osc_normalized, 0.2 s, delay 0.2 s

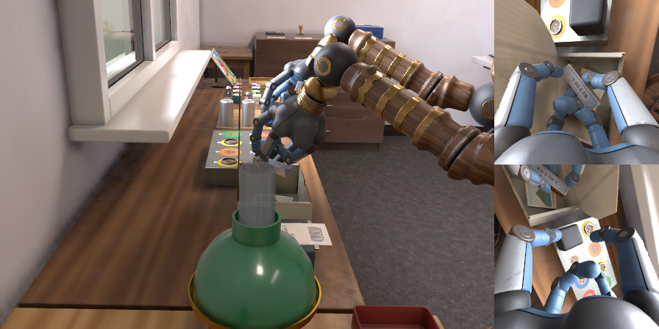R 631 -224 161, 43 48 -76, 74 -67 0, 92, tips 0 -52 179, 47 0 179, -3 59 180, 26 0 113. L 603 -42 114, 48 -24 -84, -46 -89 0, 22, tips 0 27 182, 47 0 179, -1 -15 181, 26 0 113. Base. Camera 367 916 494, 27 -89 -37, -95 -30 2

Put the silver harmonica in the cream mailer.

[0.000, 0.000, 0.000, 0.000, 0.000, 0.000, 0.06, 0.000, 0.000, 0.000, 0.000, 0.000, 0.000, 0.000, 0.000, 0.000, 0.000, 0.000, 0.000, 0.039, 0.012, -0.158, 0.001, 0.002, 0.010, 0.93, 0.000, 0.000, 0.000, 0.000, 0.000, 0.000, 0.000, 0.000, 0.000, 0.000, 0.000, 0.000, 0.000, 0.000, 0.000]
